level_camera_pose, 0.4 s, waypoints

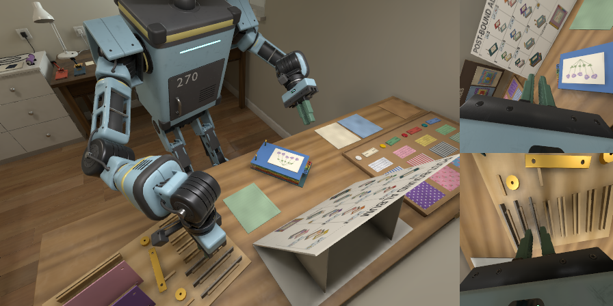R -79 532 223, -3 100 -4, -68 0 74, 16. L 245 416 588, 24 54 -81, -51 78 37, 10. Base. Camera 600, -2 69 73, 100 3 0
R480633306497600496432500574016 L561604397524554419449578537010 B500500500

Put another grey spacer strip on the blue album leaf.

R480641306497600496432500574016
